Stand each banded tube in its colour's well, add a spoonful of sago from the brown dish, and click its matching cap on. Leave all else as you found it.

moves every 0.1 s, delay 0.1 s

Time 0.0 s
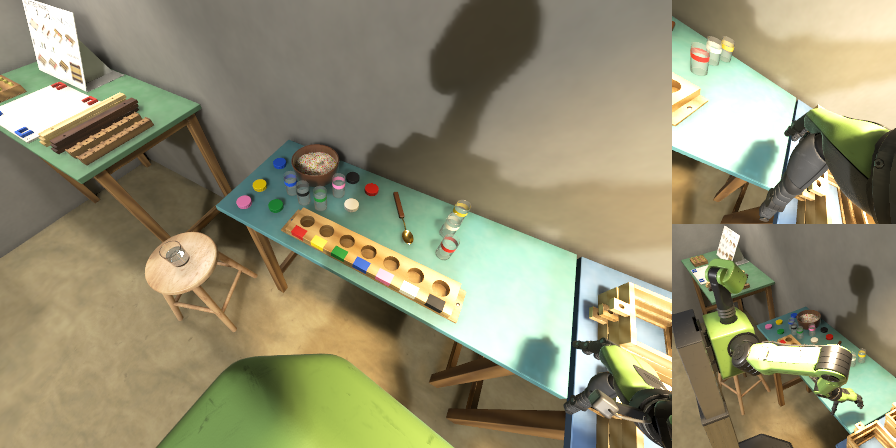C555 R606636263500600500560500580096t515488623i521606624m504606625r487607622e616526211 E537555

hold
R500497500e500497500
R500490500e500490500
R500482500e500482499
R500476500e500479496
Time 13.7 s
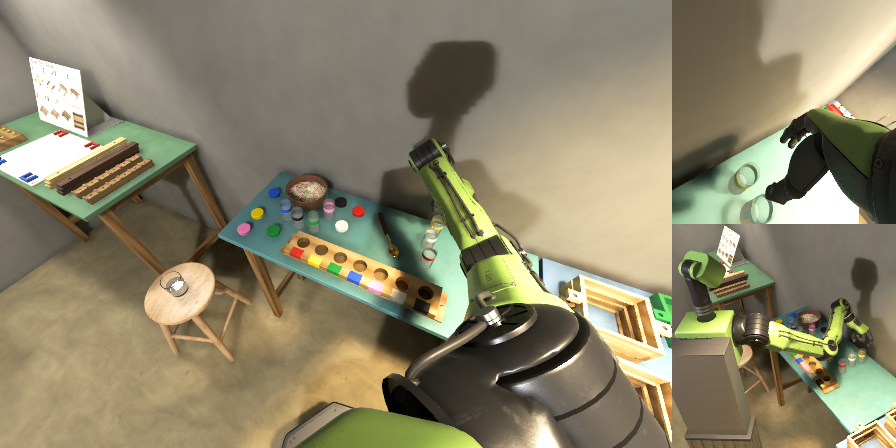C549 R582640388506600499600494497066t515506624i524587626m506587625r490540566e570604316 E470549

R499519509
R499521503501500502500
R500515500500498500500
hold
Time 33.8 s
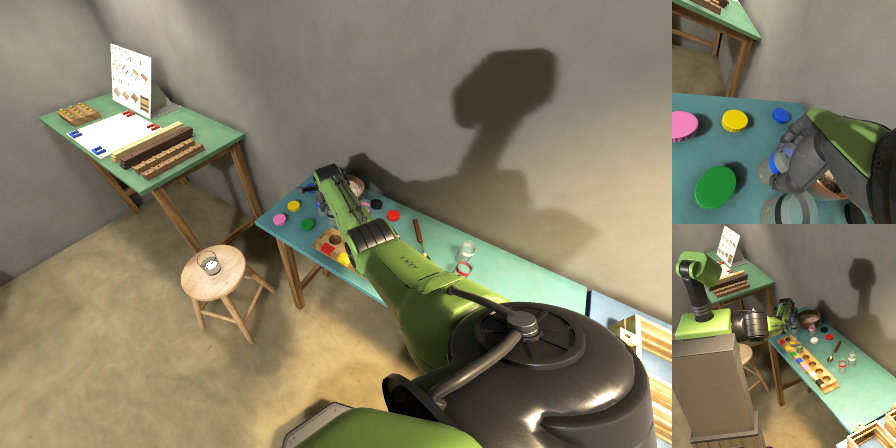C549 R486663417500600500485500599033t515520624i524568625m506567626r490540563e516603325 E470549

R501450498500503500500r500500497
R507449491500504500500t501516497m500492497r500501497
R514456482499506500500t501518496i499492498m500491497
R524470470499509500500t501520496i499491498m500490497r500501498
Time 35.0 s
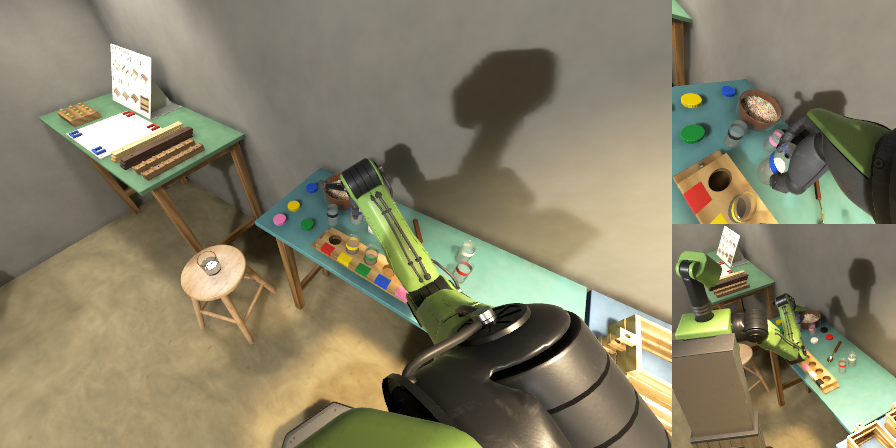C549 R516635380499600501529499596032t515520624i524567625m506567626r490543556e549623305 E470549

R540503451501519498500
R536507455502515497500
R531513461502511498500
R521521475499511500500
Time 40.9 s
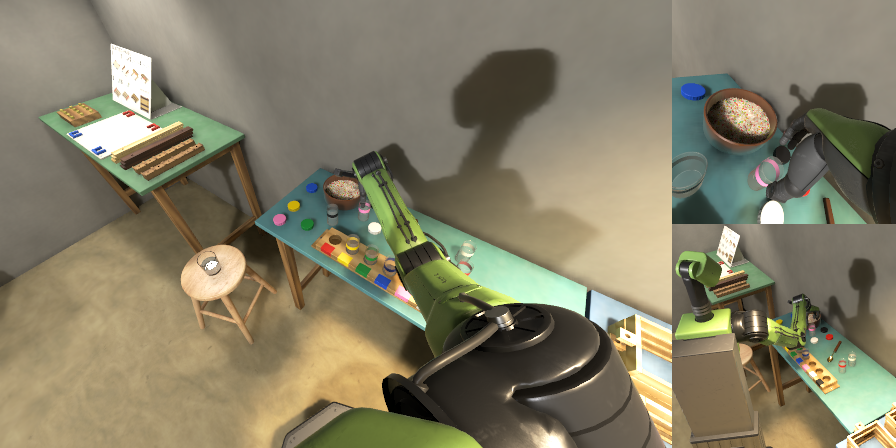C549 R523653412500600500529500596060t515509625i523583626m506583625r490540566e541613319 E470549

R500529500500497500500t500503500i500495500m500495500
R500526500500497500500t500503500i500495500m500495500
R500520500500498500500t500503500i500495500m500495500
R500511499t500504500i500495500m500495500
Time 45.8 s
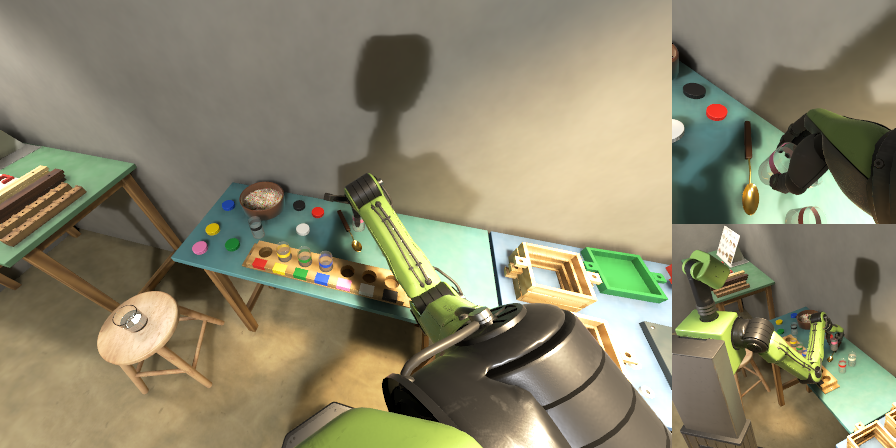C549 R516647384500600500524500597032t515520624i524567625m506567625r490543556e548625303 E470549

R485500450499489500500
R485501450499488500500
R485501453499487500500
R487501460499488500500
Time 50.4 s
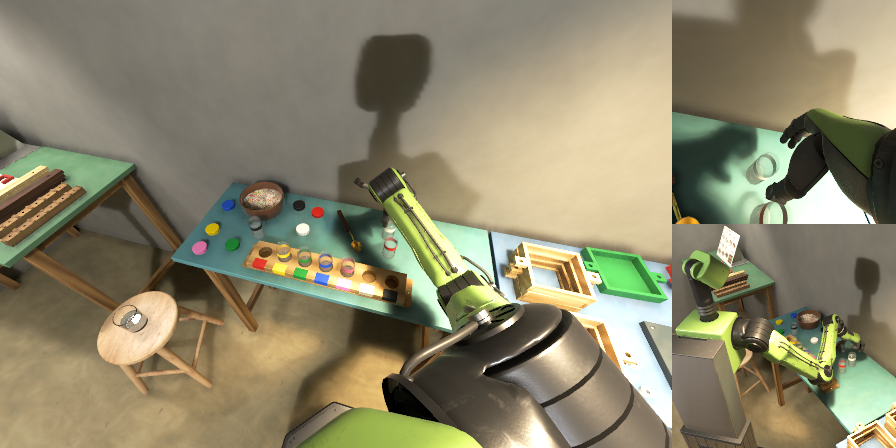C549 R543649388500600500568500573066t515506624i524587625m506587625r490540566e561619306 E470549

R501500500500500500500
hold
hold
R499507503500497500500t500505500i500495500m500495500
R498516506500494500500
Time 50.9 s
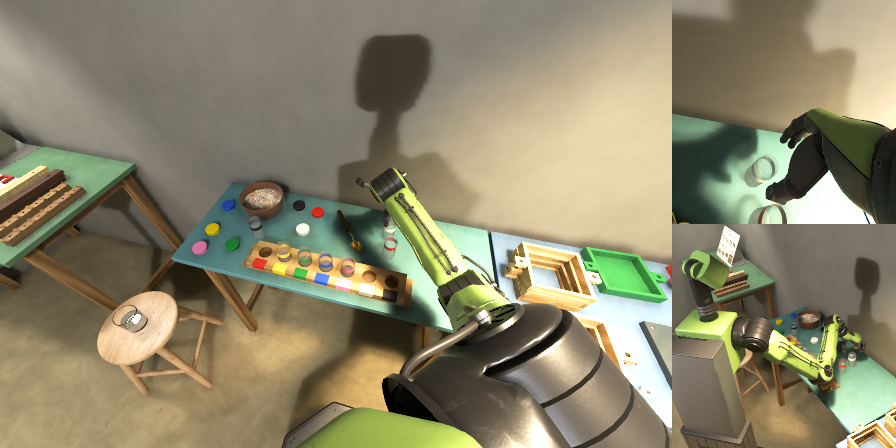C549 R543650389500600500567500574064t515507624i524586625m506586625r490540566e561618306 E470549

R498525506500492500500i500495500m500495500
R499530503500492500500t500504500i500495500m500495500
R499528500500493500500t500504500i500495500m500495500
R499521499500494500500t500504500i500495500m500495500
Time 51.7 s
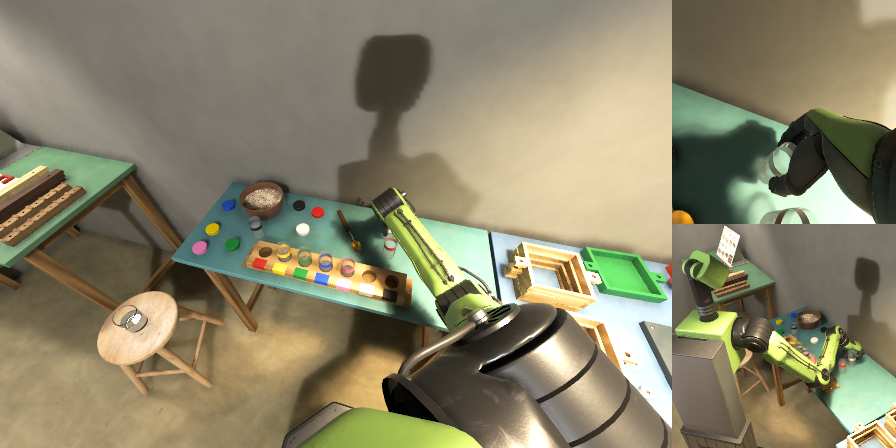C549 R543665390500600499556500583042t515517624i524574625m506574625r490540566e560621302 E470549

Rt500504500i500495500m500495500
Rt500505500i500495500m500495500
Rt500500499i500499500m500498500
Rt501508499i499497499m500498499r500500499
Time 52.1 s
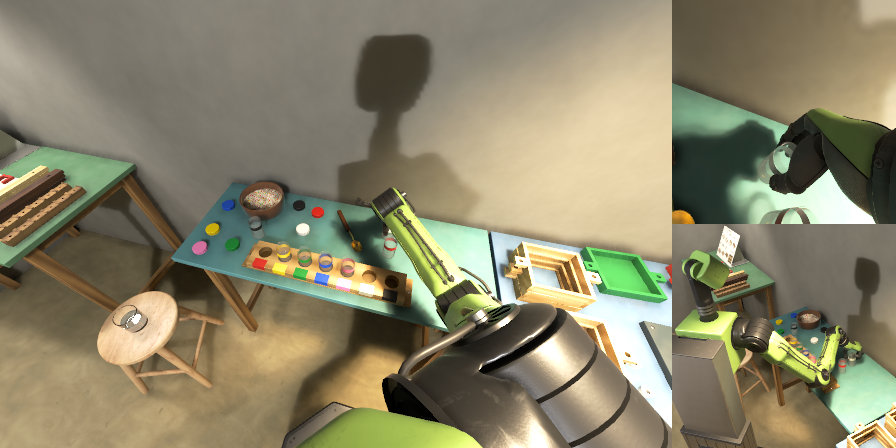C549 R543665390500600500556500583035t515519625i524569626m506569626r490540566e560622302 E470549

Rt501515497i499494498m500495498r500500497
Rt502521496i499491498m500492497
R500498500t501519496i499490498r500500497
R500488500500503500500t501519496i499489498m499490497r500500497
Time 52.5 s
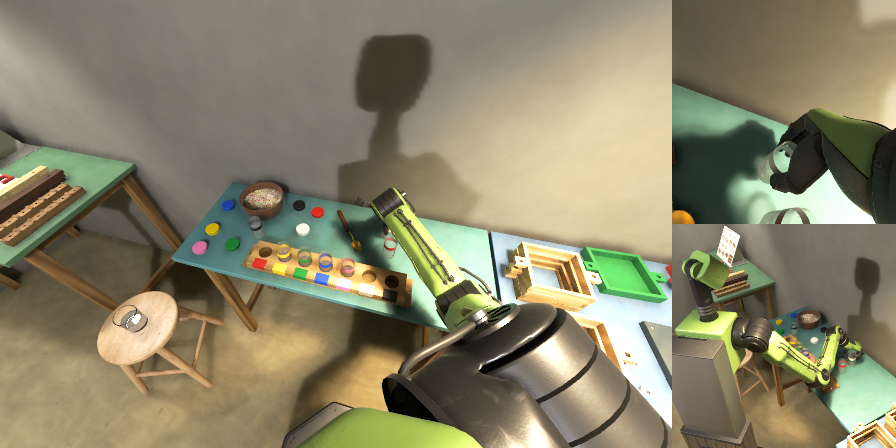C549 R543665390500600500557500583033t515521624i524569625m507569625r490540563e560622302 E470549

R500476500500506500500i498489497
R499462497500509500500r500500497
R496453491500510500500
R491450481500508500500m500492497r500501497
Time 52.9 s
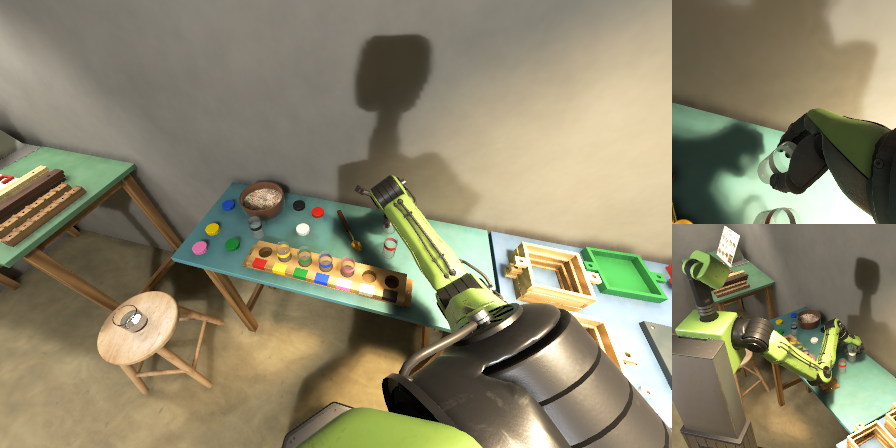C549 R542650389500600500566500575033t515521624i523569625m506568625r490540560e561619306 E470549

R486455469
R480468458500496499500
R476481450500489499500r500501498
R474493445500483499500
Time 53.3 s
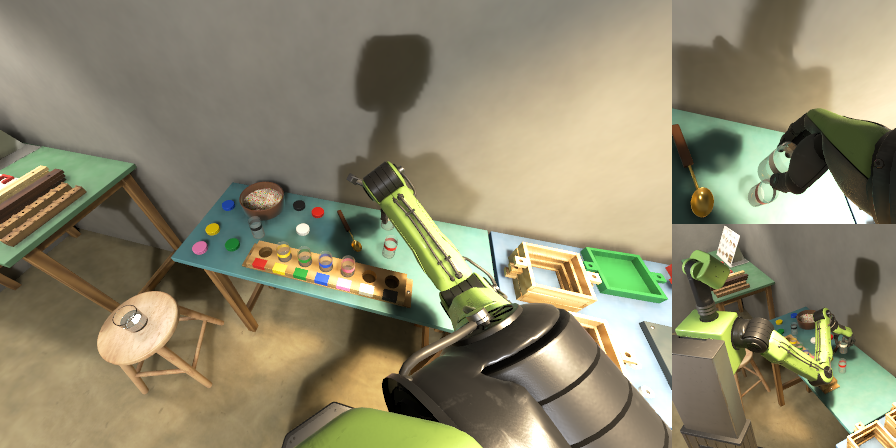C549 R536637376501600501565499576033t515521624i523569625m506568625r490541558e562619305 E470549

R473500444500479499500
R474508448499478500500
R477514455497480501500
R484521470498484501500
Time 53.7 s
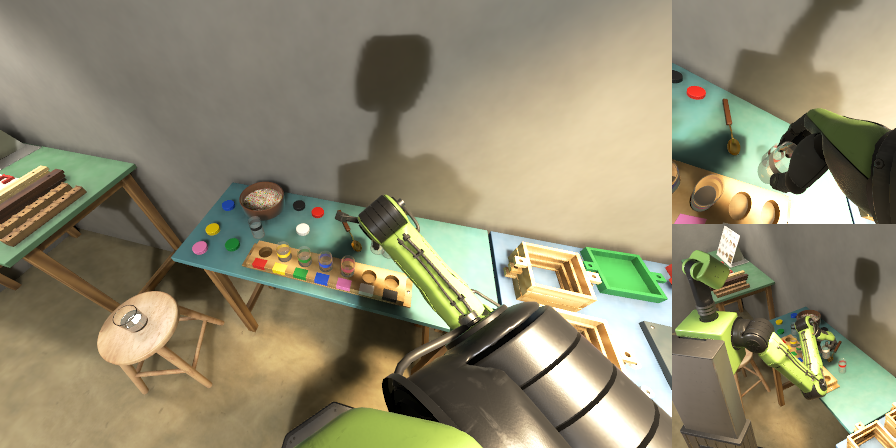C549 R525638352501600501537499593033t515521624i523569625m506568625r490542556e566627288 E470549

R490527484499487501500
R495528493499490500500
R498525497499493500500
R499515499
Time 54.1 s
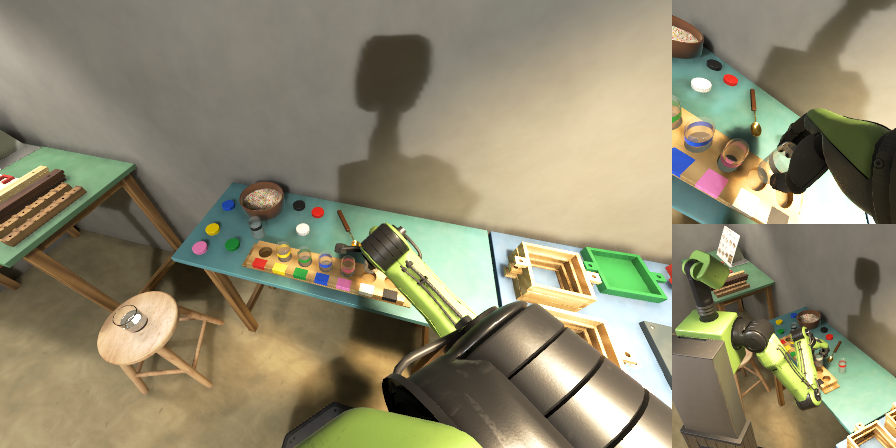C549 R523647348500600500523500597033t515521624i523569625m506568625r490542556e568628279 E470549

R499506500
hold
hold
hold
R499506499500498500500
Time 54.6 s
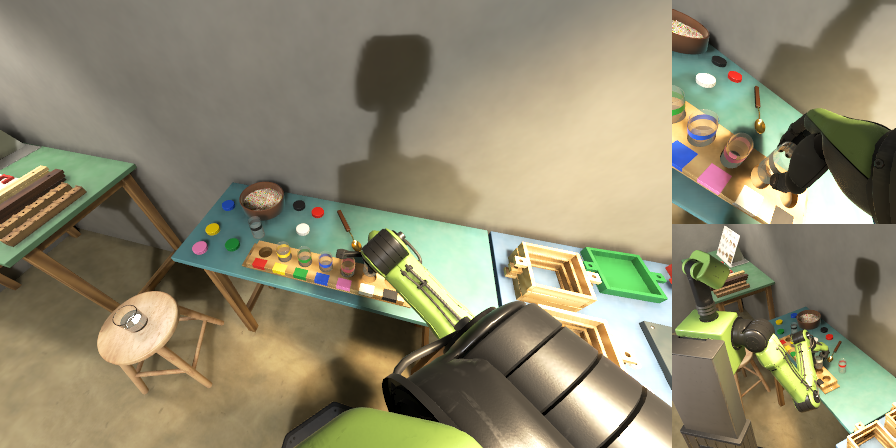C549 R523650348500600500522500598033t515521624i523569625m506568625r490542556e569629277 E470549

R499512499500496500500
R500515499500495500500
R500516500501495500500
R500516500500495500500
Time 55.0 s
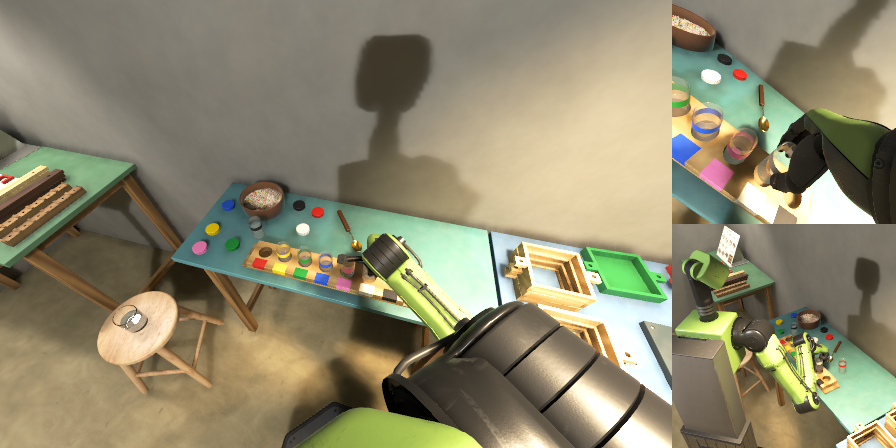C549 R523654347500600500517500599033t515521624i523569625m506568625r490542556e570629274 E470549

R500515500500496500500
R500514500500496500500
R500513500500497500500
R500508499500498500500
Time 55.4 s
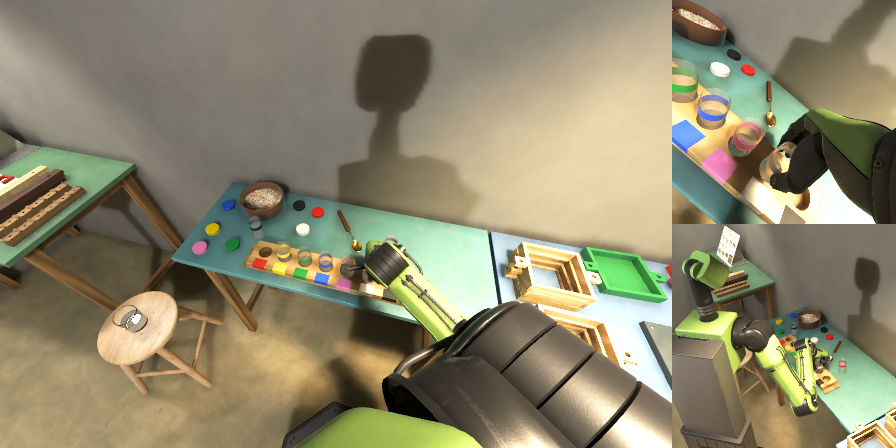C549 R523661347500600500511500599033t515521624i523569625m506568625r490542556e571629271 E470549

R500503499
R499501500
hold
Rt500519495i499490498r500501500
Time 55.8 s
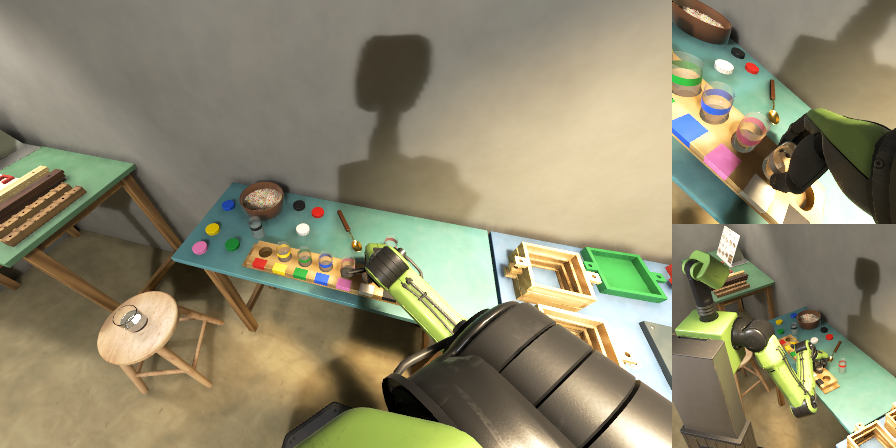C549 R523663347500600500509500600033t515521624i523569625m506568625r490542556e571629270 E470549

hold
Rt500515497i500493498m500494498
R500500500t501505499i500497499m500498499
Rt501499500i500501500m500501500r500499500
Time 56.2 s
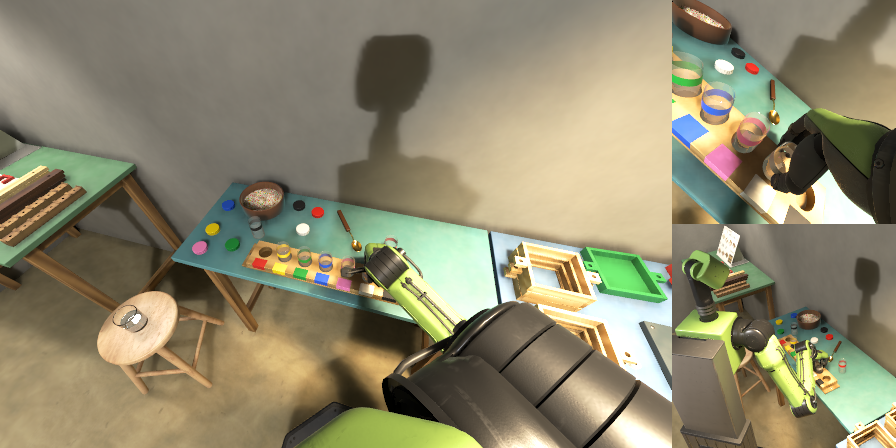C549 R522663347500600500509500600033t514521624i524569625m506568625r490543556e571629270 E470549

R500499500t501498500i499502500m500502500
R500497500t500497500i499503500m500503500
R500490500500502500500t500496500i500504500m500504500
R500482500500505500500t500489500i500512500m500513500r500499504
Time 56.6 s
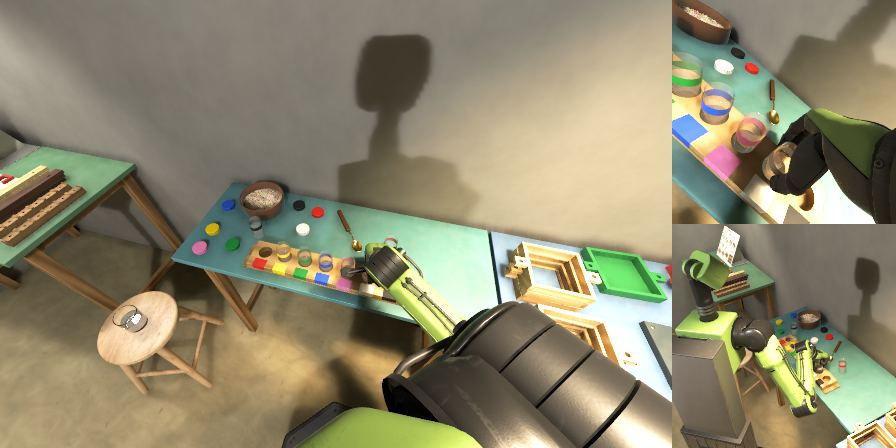C549 R523662347501600500509500600038t514518624i523571625m506571625r490542556e571629270 E470549

R500474500500507500500t501489500i500515500m500515500r500498506
R500470501500508500500i500512500m500512500r500499508
R503475504500509500500
R507483509500510500500t500499500r500500504
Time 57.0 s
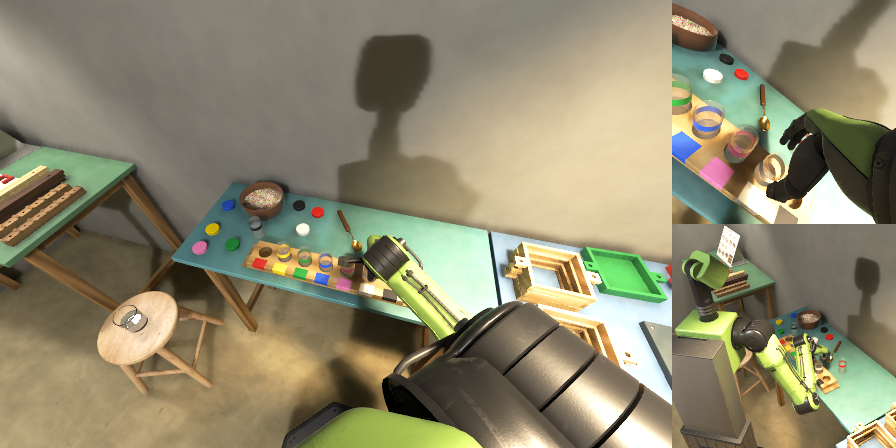C549 R523653347500600500518500598063t515507624i523586625m506585625r490540562e570629275 E470549

R513491518500514500500
R519497525500518500500
R523499531499521500500
R525500534500522500500
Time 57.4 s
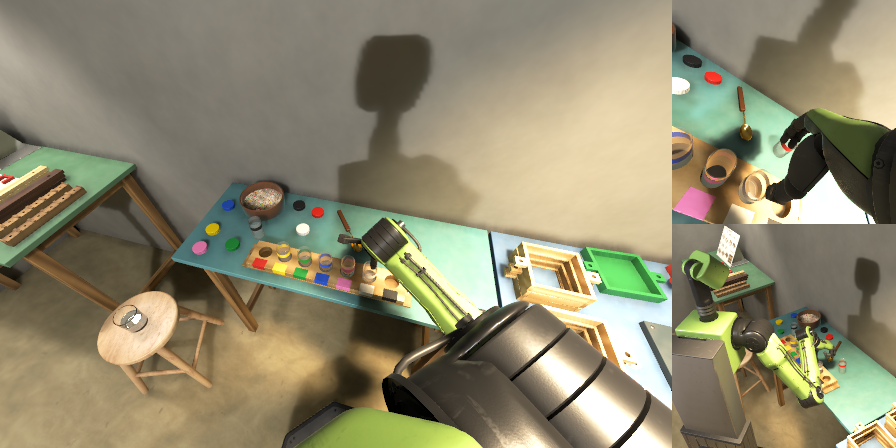C549 R528648354500600500538500593066t515506624i524587625m506587625r490540566e569627283 E470549

R524500533500521500500
R523500529500518500500
R518501523500513500500
R513503516500508500500
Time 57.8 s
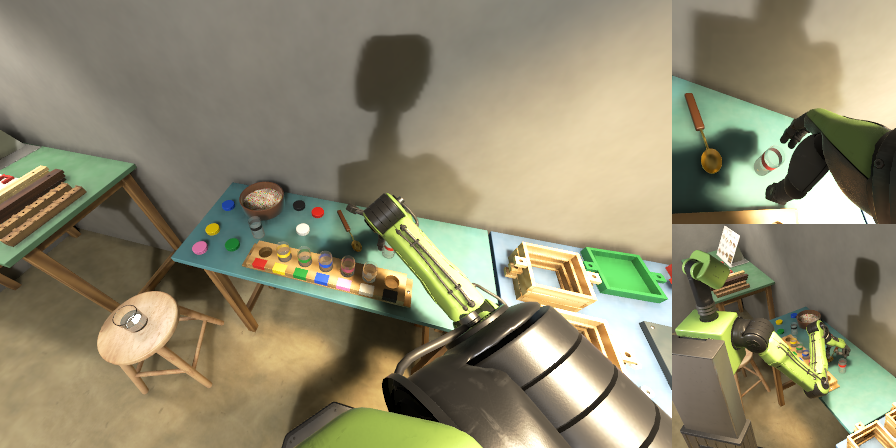C549 R537648368500600500564500577066t515506624i524587625m506587625r490540566e567623294 E470549

R508503508
R504501502501501500500
hold
R501499500500500500500
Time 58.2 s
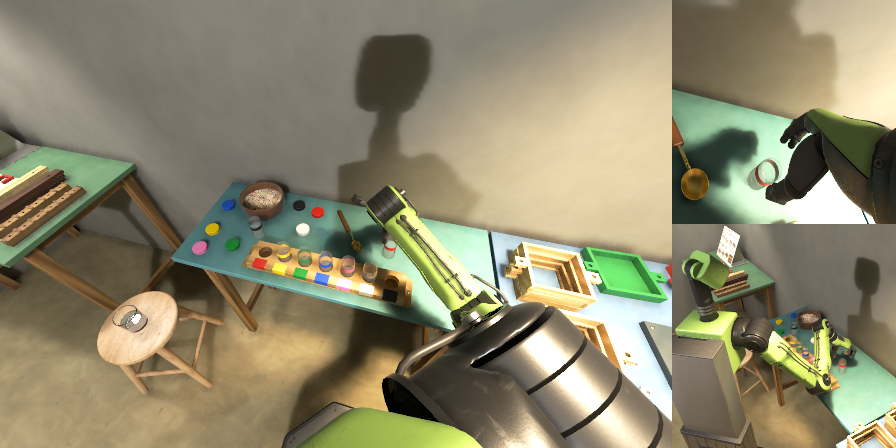C549 R541650372500600500569500572066t515506624i524587625m506587625r490540566e567622297 E470549

R500500500
hold
R500502500t500505500i500496500m500496500
R501508500500498500500t500506500i500495500m500495500
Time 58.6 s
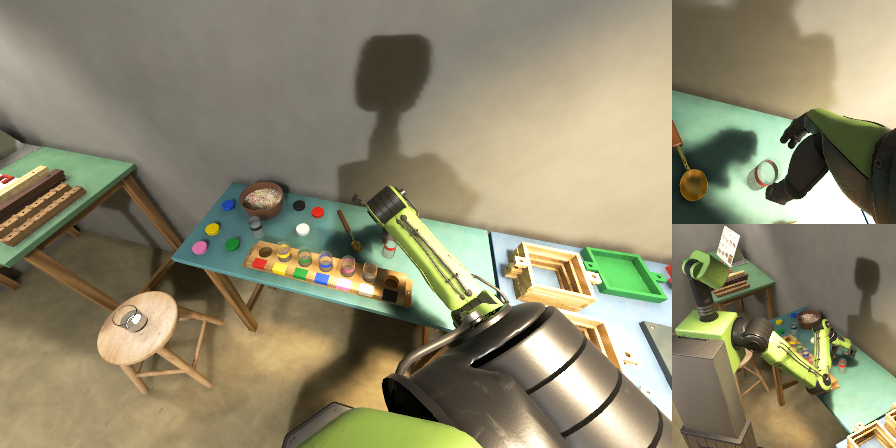C549 R541649372500600500569500572066t515506624i524587625m506587625r490540566e567622297 E470549

R501517500500495500500m500495500
R500525500500492500500t500505500i500495500m500495500
R500529500500490500500t500504500i500495500m500495500
R500526500500491500500t500504500i500495500m500495500
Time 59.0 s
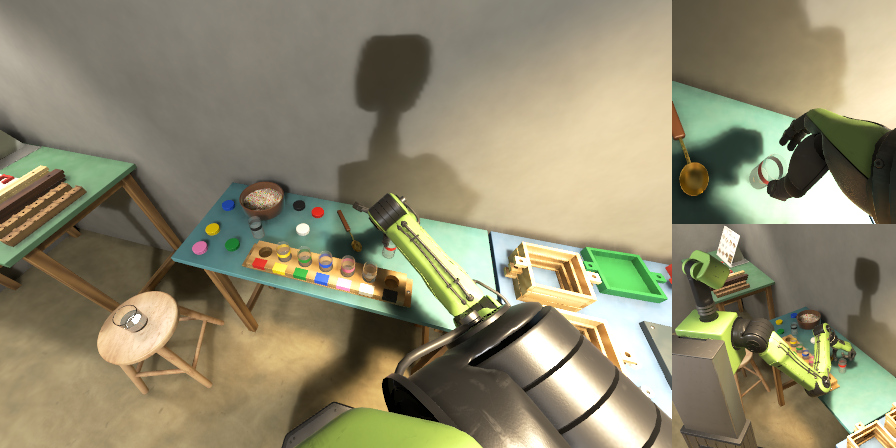C549 R541656372500600500564500576055t515512624i524582625m506581625r490540566e568623294 E470549

R500521500500493500500t500504500i500495500m500495500
R499512500t500504500i500495500m500495500
Rt500504500i500495500m500495500
R499500500501500500500t500504500i500495500m500495500
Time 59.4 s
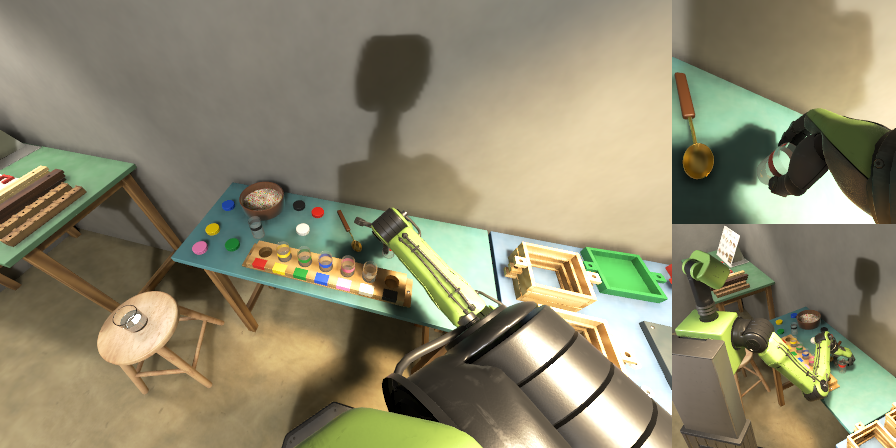C549 R541665372500600499556500583043t515517624i524575626m506575625r490540566e568624290 E470549

Rt500504500i500495500m500495500
Rt500504500i500495500m500495500
R500500500500500500500t500499500i500499500m500498500
Rt500507499i500497499m500497499
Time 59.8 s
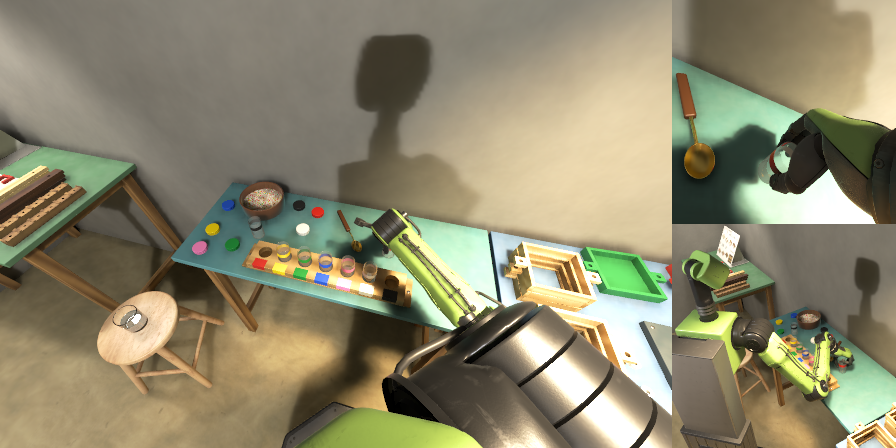C549 R541665372500600500556500583036t515519625i524570626m506569626r490540566e569624290 E470549

Rt501515497i499494498m500495498r500500497
Rt501521496i499491498m500492497
Rt501519496r500500497
R500497499t501519496i499490498m500490497r500500497
R499488499500504500500
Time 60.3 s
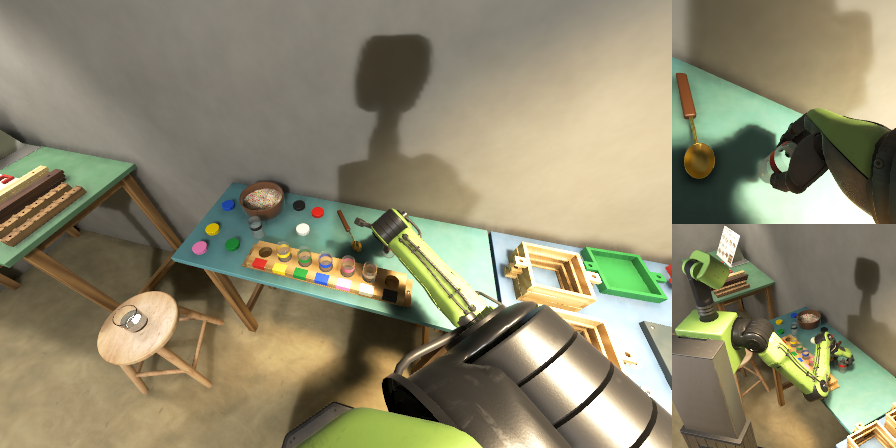C549 R541665372500600500556500583032t515522624i524569625m506569625r490540563e569624290 E470549

R498476500500507500500r500500497
R492461500500506500500
R484452500500502500500r500501497
R471453499500492500500
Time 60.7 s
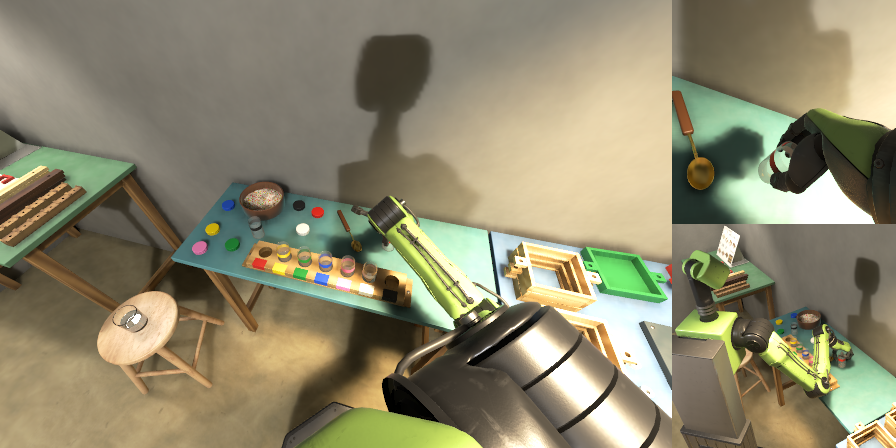C549 R539653372500600500562500578032t515522624i524569625m506569625r490540559e567623293 E470549

R461460499499482500500
R455471498499476500500t502519496r500501498
R453481498500474500500
R452489499500473500500
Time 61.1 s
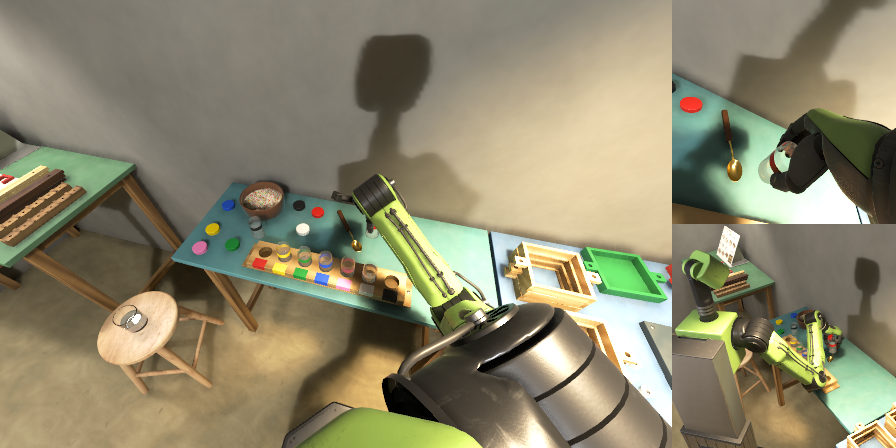C549 R523638372500600500540500592032t515522624i524569625m506569625r490542557e558624300 E470549

R450494499500473500500
R447498498500474500500
R444499497500474501500
R441500498500474501500
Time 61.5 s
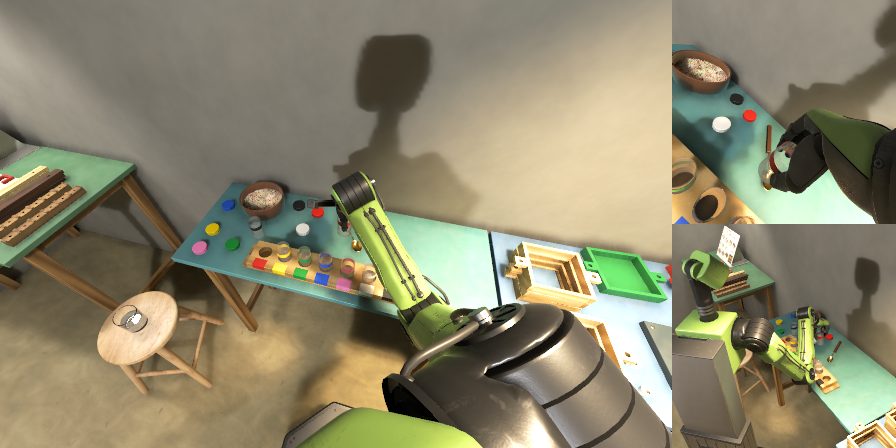C549 R498635371500600500497500600032t515522625i524569625m506569625r490542556e537629299 E470549

R439500498500474500500
R437500497500474500500
R435500497501475500500
R435500497501476501500
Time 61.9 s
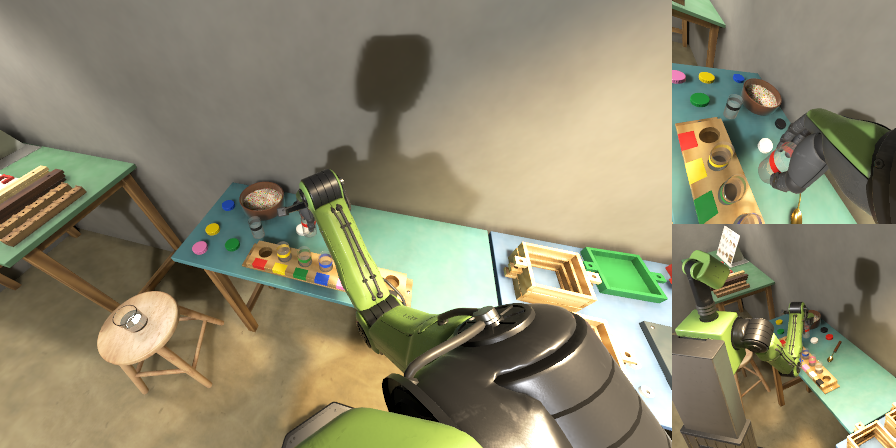C549 R476635370501600499464501593032t515522625i524569625m506569625r490542556e521628298 E470549

R436501496500478501500
R440505496500481501500
R447510497500484501500
R464520498500490500500
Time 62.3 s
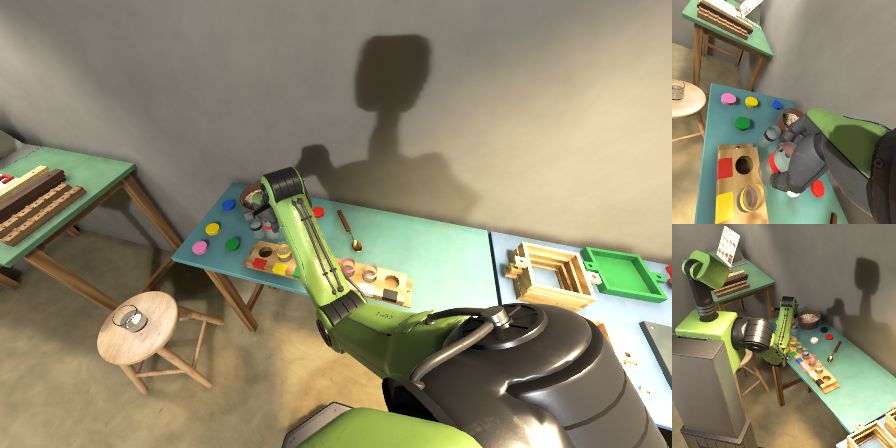C549 R450637369500600500437500578032t515522625i524569625m506569625r490542556e503623298 E470549

R481528499500495500500
R493530499
R498525499
R500516499t503519495m500491497r500501500
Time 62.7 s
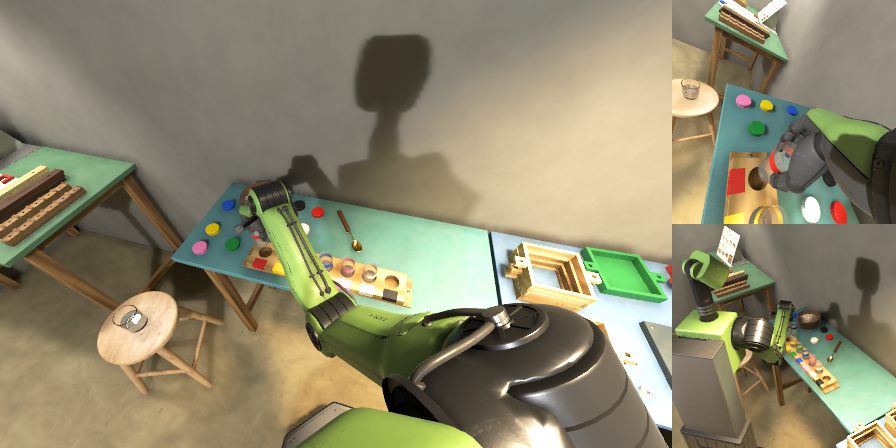C549 R442647369501600500432501573032t515522625i524569625m506569625r490542556e498622296 E470549

hold
hold
hold
hold
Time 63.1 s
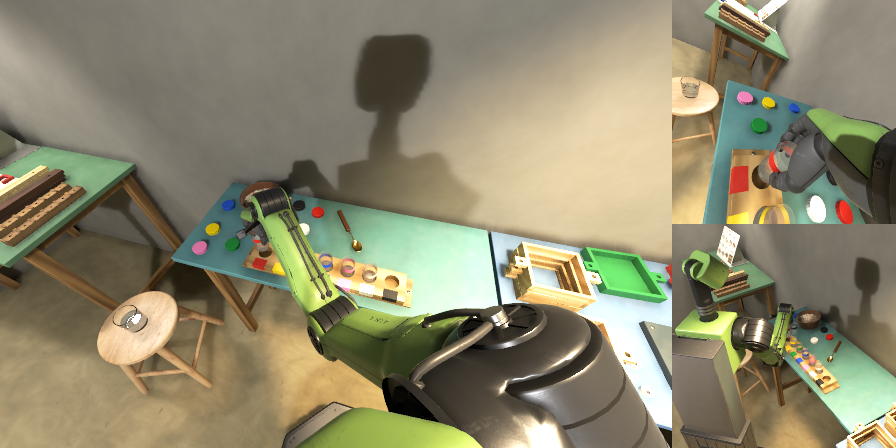C549 R442650369500600500432500573032t517522624i524569626m506569625r490543556e499623294 E470549

R500507500
R500513500501498499500
R501516500
R501515500501498499500
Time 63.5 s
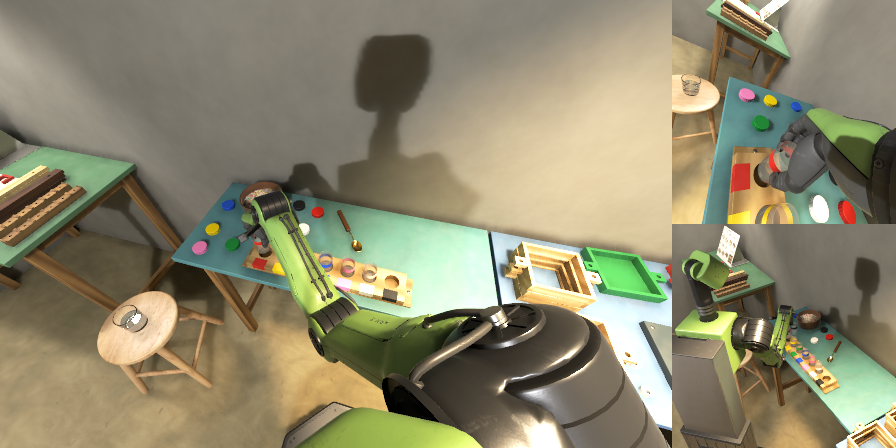C549 R443654369501600501431500572032t517522624i524569626m506569625r490543556e499624294 E470549

R501516499t500519496
R500515500500500500500
R500515500
R500513500
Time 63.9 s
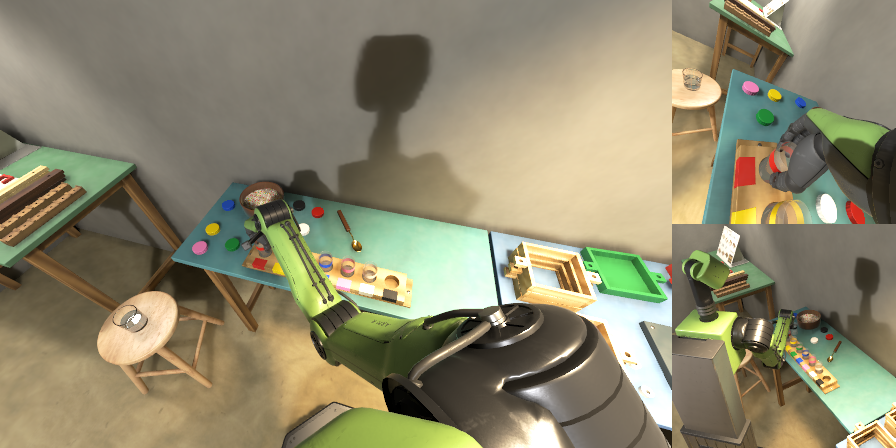C549 R443661369502600501431501572032t516522625i524569625m506569625r490543556e500625293 E470549

R500508500
R500503500
hold
R500501500500500500500
hold
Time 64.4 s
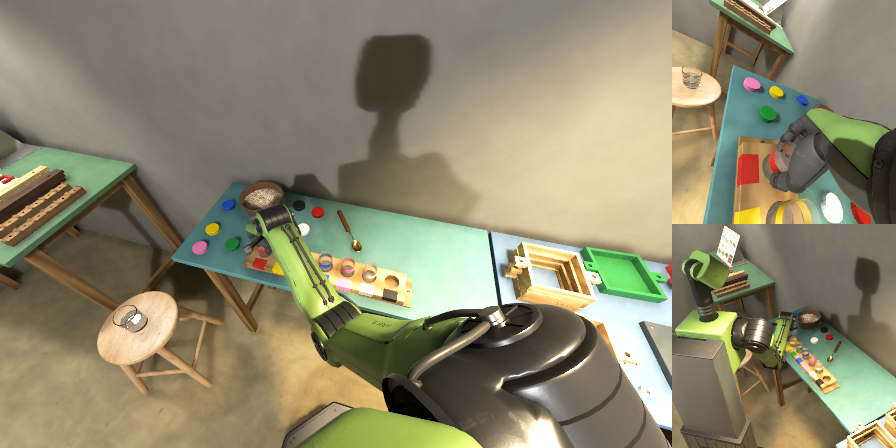C549 R443663369502600501431501572033t515521625i524569625m506569625r490543556e500625293 E470549

hold
R500500500t501510498i499495499m500495498
R500499500t500499500i500499500m500499500
Rt500498500i500502500m500501500
R500497500t500498500i500503500m500503500
R500490500t500497500i500504500m500504500
R500482500t500494500i500508500m500509500r500499502
R500473500500499500500t500486500i500515500m500516500r500499505
